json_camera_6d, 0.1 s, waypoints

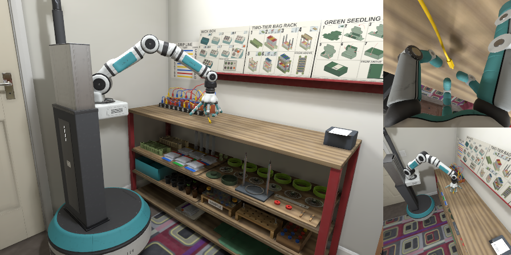R 112 -73 1571, -3 96 27, 43 26 -87, 40, tips 0 -28 133, 112 -37 129, 17 22 132, -16 23 133, -112 -37 129. Base. Camera 1173, 2 -96 -27
{"arm": {"position": [0.112, -0.073, 1.571], "rotation": [0.904, -0.092, 0.417, 0.426, 0.259, -0.867], "gripper": 0.040, "thumb": [0.000, -0.028, 0.133], "index": [0.112, -0.037, 0.129], "middle": [0.017, 0.022, 0.132], "ring": [-0.016, 0.023, 0.133], "little": [-0.112, -0.037, 0.129]}, "base": [0.000, 0.000, 0.000]}

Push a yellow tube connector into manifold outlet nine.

{"arm": {"position": [0.111, -0.067, 1.576], "rotation": [0.894, -0.103, 0.435, 0.447, 0.248, -0.860], "gripper": 0.040, "thumb": [0.000, -0.028, 0.133], "index": [0.113, -0.037, 0.129], "middle": [0.017, 0.022, 0.132], "ring": [-0.016, 0.023, 0.133], "little": [-0.112, -0.037, 0.129]}, "base": [0.000, 0.000, 0.000]}
